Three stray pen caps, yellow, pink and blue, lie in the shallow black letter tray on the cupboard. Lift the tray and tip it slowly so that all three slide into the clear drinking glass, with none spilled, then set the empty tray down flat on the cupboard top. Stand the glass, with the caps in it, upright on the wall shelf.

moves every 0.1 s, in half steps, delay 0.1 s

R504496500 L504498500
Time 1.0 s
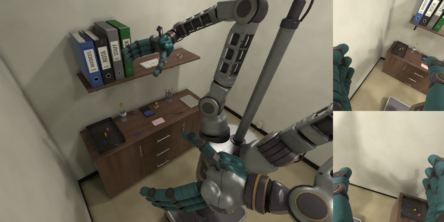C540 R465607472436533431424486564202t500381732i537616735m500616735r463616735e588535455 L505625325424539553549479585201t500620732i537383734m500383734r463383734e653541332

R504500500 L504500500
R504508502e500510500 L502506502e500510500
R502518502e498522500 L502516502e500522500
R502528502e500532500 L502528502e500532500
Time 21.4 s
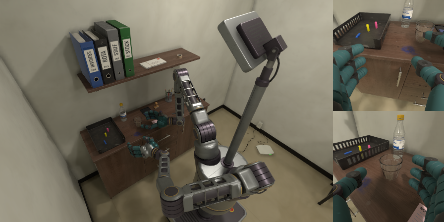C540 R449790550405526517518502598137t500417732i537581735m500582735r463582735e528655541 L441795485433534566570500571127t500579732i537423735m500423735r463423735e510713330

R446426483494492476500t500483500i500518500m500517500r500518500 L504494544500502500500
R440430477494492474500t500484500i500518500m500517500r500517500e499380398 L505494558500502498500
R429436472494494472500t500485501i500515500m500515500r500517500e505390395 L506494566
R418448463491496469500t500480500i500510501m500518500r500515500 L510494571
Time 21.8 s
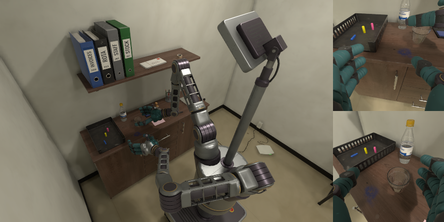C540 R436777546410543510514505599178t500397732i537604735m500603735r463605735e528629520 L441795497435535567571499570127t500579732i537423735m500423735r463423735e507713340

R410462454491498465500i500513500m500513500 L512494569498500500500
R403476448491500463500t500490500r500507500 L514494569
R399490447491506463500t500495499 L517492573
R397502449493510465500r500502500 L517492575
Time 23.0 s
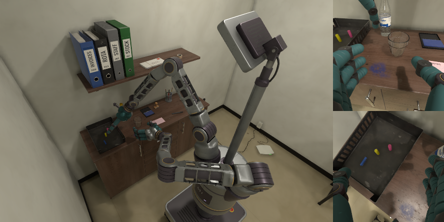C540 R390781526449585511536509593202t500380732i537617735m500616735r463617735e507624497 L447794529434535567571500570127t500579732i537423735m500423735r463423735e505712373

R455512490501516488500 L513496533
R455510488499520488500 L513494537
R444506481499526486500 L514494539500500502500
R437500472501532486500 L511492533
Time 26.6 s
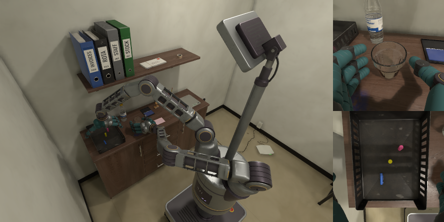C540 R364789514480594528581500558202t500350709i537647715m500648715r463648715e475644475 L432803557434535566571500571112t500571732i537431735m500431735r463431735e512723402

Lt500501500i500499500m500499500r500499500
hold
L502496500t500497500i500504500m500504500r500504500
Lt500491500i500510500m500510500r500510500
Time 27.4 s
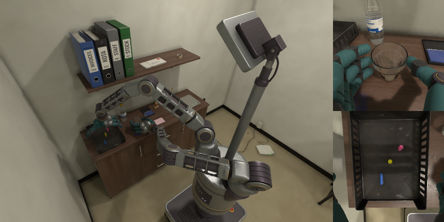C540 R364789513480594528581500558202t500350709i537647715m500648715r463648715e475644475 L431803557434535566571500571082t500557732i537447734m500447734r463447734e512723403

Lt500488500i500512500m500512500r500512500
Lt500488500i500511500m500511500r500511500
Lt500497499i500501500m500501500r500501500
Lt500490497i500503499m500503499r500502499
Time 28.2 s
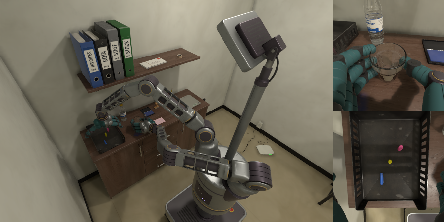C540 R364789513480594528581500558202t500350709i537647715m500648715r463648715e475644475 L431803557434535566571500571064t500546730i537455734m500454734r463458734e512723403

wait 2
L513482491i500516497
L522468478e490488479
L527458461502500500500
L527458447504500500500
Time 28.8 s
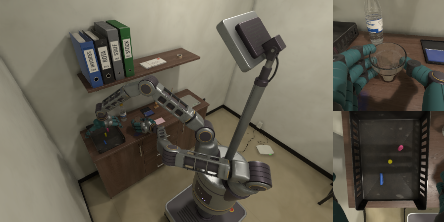C540 R364789514480594528581500558202t500350709i537647715m500648715r463648715e475644475 L434800555433535566570500571064t500546730i537455734m500454734r463459734e510720397

L521472426506502497500
L514490406510502495500
L504502393512502495500
L504504393514504497500
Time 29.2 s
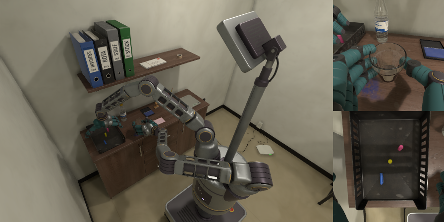C540 R364789513480594528582500558202t500350709i537647715m500648715r463648715e475644475 L438796535435533568571494571064t500546730i537455734m500454734r463459734e506720376

L506504393514504497500
R504496502 L506506391512504495500
R505510508 L506504391512502495500
R504528518 L504504393512502495500
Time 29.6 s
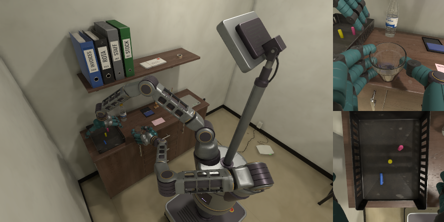C540 R365790514480594528582500558202t500350709i537647715m500648715r463648715e474645475 L439798513437529572572486568064t500546730i537455734m500454734r463459734e507728349

R502544526 L507506395512504495500
R501548528500498500500 L505504397512504497500
R498544522 L506504407512502497500
R497538516 L505502423510502497500
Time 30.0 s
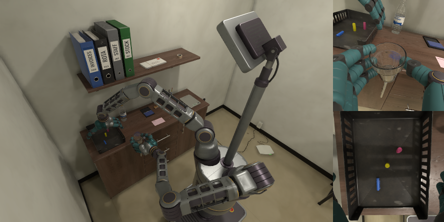C540 R364799519481594528581499558202t500350709i537647715m500648715r463648715e470652477 L440800494439526575573480566063t500546730i537455734m500454734r463459734e514737325

R497530512 L503500444508502497500
R499522508 L503498462
R498510504t500501500 L504498480502500500500
hold
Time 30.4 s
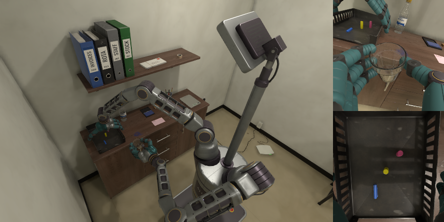C540 R363806521481594528581499559202t500350709i537647715m500648715r463648715e468656478 L441800484441523577573476564063t500546730i537455734m500454734r463459734e519742316

L502496500
hold
L502494500
hold
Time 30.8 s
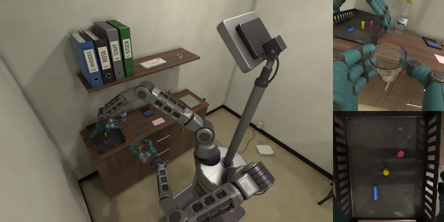C540 R363806521481594528581499559202t500350709i537647715m500648715r463648715e468656478 L441801484440523577573475564063t500546730i537455734m500454734r463459734e519742316

hold
R504494498
hold
R502494500 Lt500475494m500517496
hold
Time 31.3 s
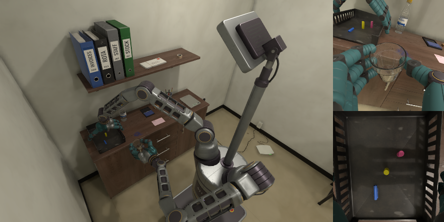C540 R363806521481594528581499559202t500351709i537647715m500648715r463648715e468656478 L441801484440523577573475564064t500546731i537455734m500454734r463459734e519742316

R502494500
R504498498
R504502500e493514507
R502506500e493516507
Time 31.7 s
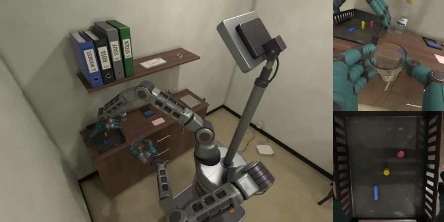C540 R363807521481594528581499559202t500351709i537647715m500648715r463648715e468656478 L441800483440523577573475564064t500547731i537455734m500454734r463459734e519742316

R502506500e492516505
R504508500
R504508500
R502504500500500502500i500493503m500493503
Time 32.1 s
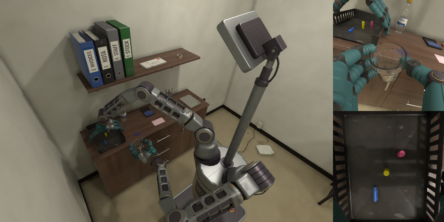C540 R363809521481594528581499559202t500350708i537647715m500648715r463649714e467657479 L441801483440523577573475564064t500547731i537455734m500454734r463459734e519742316

R502492500i500488507m500487507
Ri500487509m500487509
Ri500489508m500489508
Ri500488509m500500499
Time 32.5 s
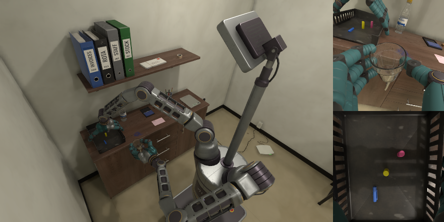C540 R363808521481594528581499559202t500350708i537635723m500638721r463649714e467657478 L441801484440523577573475564064t500547731i537455734m500454734r463459734e519742316

Rt500503502i500500499m500497501r500498501
Rt500504503
Rt500511507i500497500m500494503r500495503
Rt500520511i500490504m500488506r500490505
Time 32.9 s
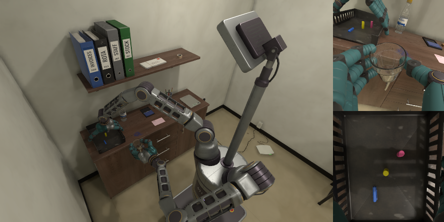C540 R363808521481594528581499559202t500351709i537635722m500637721r463647715e467657478 L441801484440523577573475564064t500547731i537455734m500454734r463459734e519742316

Rt500526514i500485507m500483508r500487508
R504498500t500524513
Rr500490506
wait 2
R507482493496500500500
R513468487494500501500
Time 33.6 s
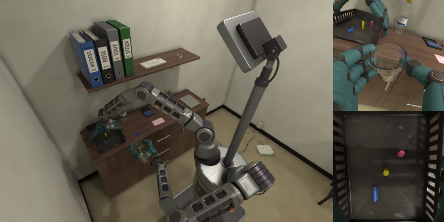C540 R363808521481594528581499559202t500353710i537634723m500635722r463644717e468657479 L441801484440523577573475564064t500547731i537455734m500454734r463459734e519742316

R516452476492504501500
R519444462490510499500
R519440438486520499500
R519440420484526497500
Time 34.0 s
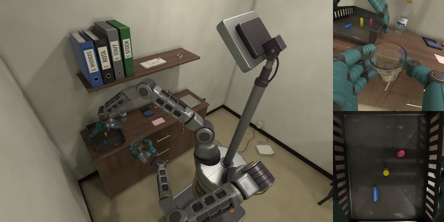C540 R366800515482596523584503555202t500353710i537634723m500635722r463644717e472649478 L441800483440523577573475564064t500547731i537455734m500454734r463459734e519742316

R520440412480530498500
R522440414476528500500e518476502
R521442424474524502500e524476516
R520442432472522503500
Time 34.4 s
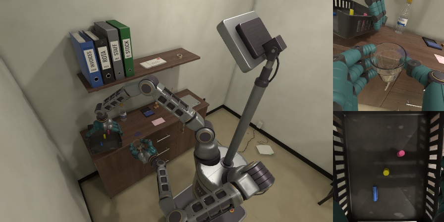C540 R371788495485598510594511532202t500353710i537634723m500635722r463644717e478641477 L441801484440523577573475564064t500547731i537455734m500454734r463459734e519743316

R518444436470518503500
R519444440470516503500i500486506r500492505
R521444444470514505500
R519440446468512507500
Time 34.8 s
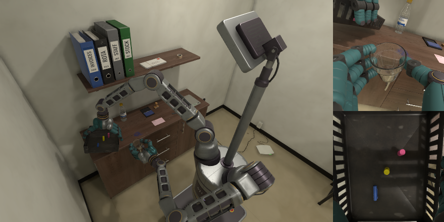C540 R374778482482598493597519516202t500353710i537634723m500635722r463644717e486633480 L441801483440523577573475564064t500547731i537455734m500454734r463459734e519742316

R520440452468510507500
R518438456467508509500
R519436460467504513500
R517438466471502513500
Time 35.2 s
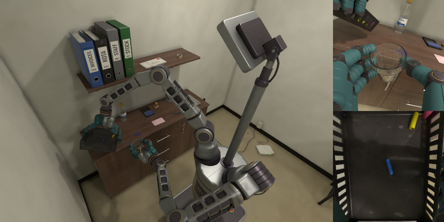C540 R377767472473593474596529504202t500353710i537634723m500635722r463644717e496627486 L441801484440523577573475564064t500547731i537455734m500454734r463459734e519742316

R510456481481502508500 Le491482511
R505478491490500503500 Le483460516
L500496498e478448524
Le478446526
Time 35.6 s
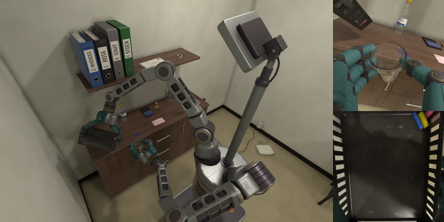C540 R378762469469589467594533501202t500353710i537634723m500635722r463644717e500624488 L441801483440523577573475564064t500547731i537455734m500454734r463459734e516736318

Le480444524
Le479442532
Le479440536
Rt500523512m500484507r500493504 Lt500476494i500516496m500518495r500512496e481438536
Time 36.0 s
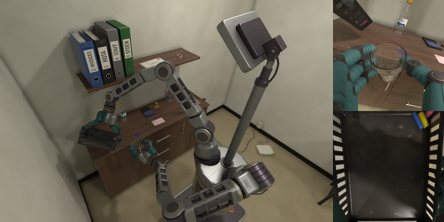C540 R378762469470589467595532501202t500353710i537634723m500635722r463644717e500625489 L441801483440523577573475564064t500547731i537455734m500454734r463459734e513725323

Le482440542
Le484440542
Re492508503 L502496500e484442546
Le486442549
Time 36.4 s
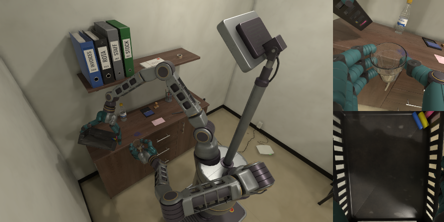C540 R378762469470589467595533501202t500353710i537634723m500635722r463644717e500625489 L441801484440523577573475564063t500547731i537456734m500455734r463459733e510713330

Le489440551
Le489444557
L502494498e491444559
Le493444561
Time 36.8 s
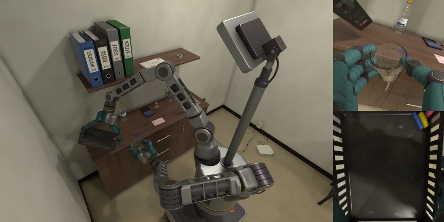C540 R378762469470589467595533501202t500353710i537634723m500635722r463644717e500624489 L441801484441522577573475563063t500547731i537456734m500455734r463459733e508702340

Le496448565
Le498450566
L502494500498498500500e500452568
Le502456570
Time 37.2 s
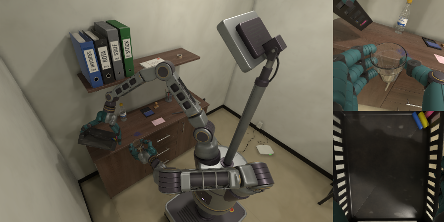C540 R378762469470589467595533501202t500353710i537634723m500635722r463644717e500625489 L441801483441523577573475563063t500547731i537456734m500455734r463459733e507691352

R504490498498500502500 L500496500e504460566
R509468491489500509500 L482492504504500498500e500490542
R515442483480500520500i500485507m500483508r500494504 L463486509512500495500
R518424480474500526500 L437480514519504490500
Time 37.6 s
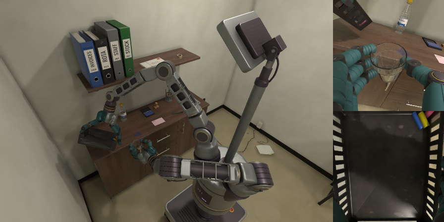C540 R378759468466586463593536499202t500353710i537634723m500635722r463644717e505622491 L438800484441521578573473563063t500547731i537456734m500455734r463459733e508688359

R516420482473500531500 L419474517525506490500e489570471
R513424489473498531500 L401470519531506487500e490584477
R512426495475496530500e533500533 L397470521533506487500e490594495
R510426497472492529500e521506534 L393472518533504487500e492588525
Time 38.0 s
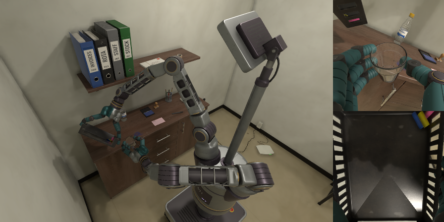C540 R380742464447567448582557490202t500353710i537634723m500635722r463644717e517617495 L418794490447509585572452550063t500547731i537456734m500455734r463459733e506704355

R508426497472492527500 L395470519531504487500e492582549
R506436497474492522500e498514520 L403470521531502487500e497588560
R506448497480492518500e495518529 L409472518529500489500
R506458497483492514500 L425466513521498492500
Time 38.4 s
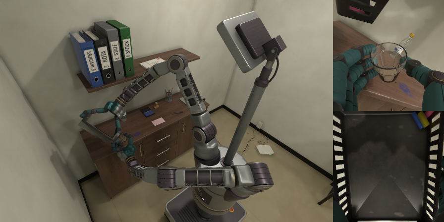C540 R380729463440549437572567484202t500353710i537634723m500635722r463644717e520617497 L397789494453494588570436533063t500547731i537456734m500455734r463459733e505720366

R506470501487494509500 L444458507514496495500
R506478499493496507500 L464456499
L480462496
R504492498498500502500 L489474493
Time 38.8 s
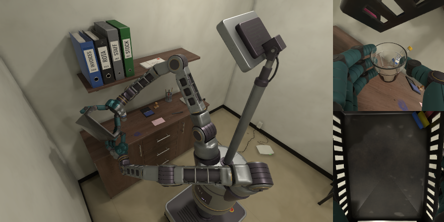C540 R381725463440543433569570482202t500353710i537634723m500635722r463644717e520618499 L388781495453490588568433529063t500547731i537456734m500455734r463459733e505723371

hold
hold
L502496500502498500500
hold
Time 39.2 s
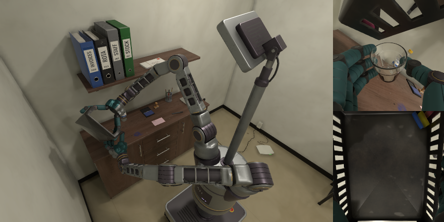C540 R380725463439542432569570481202t500353710i537634723m500635722r463644717e520619500 L387781495451490587567432530063t500547731i537456734m500455734r463459733e505722371

L504494500
hold
R506494497 L506492499
R506496497
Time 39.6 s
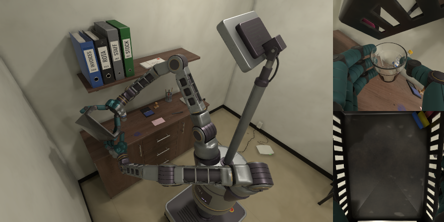C540 R381725463439542432569570481202t500353710i537634723m500635722r463644717e520618500 L388780495451490587567432530063t500547731i537456734m500455734r463459733e505722370

hold
Rt500521511i500483507m500482508
hold
R506492501 L500492498
R511490511494498505500 L487482489
